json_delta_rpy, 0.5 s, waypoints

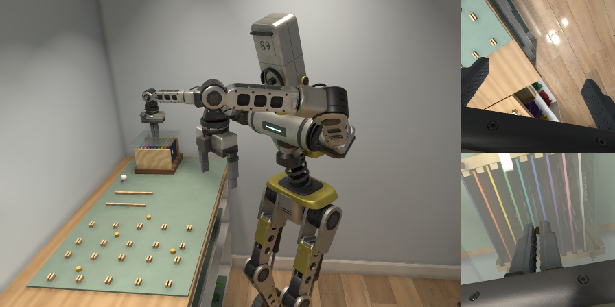R 207 -769 186, 0 0 -100, 71 -70 0, 6. L 500 197 431, 0 0 -100, 0 100 0, 110. Base. Camera 969 873 860, -55 -73 -41, -79 62 -4

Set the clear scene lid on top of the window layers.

{"right": {"position": {"x": -0.1, "y": 0.2, "z": -10.8}, "rotation": {"roll": 0.0, "pitch": 0.0, "yaw": 0.1}, "grip": 0.00}, "left": {"position": {"x": -0.1, "y": 0.5, "z": 0.0}}, "base": {"forward": 0.3, "left": 0.1, "turn_left": 0.0}}
